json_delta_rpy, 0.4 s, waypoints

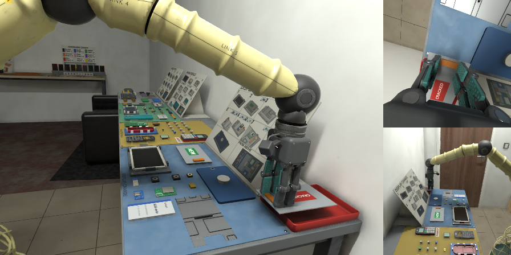R 935 -275 61, -2 0 -100, -7 100 0, 39. Base. Camera 613 -692 354, 23 93 -29, 97 -23 5

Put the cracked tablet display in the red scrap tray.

{"arm": {"position": {"x": 50.3, "y": 1.7, "z": -11.8}, "rotation": {"roll": 0.0, "pitch": -0.6, "yaw": 0.1}, "grip": 0.27}}
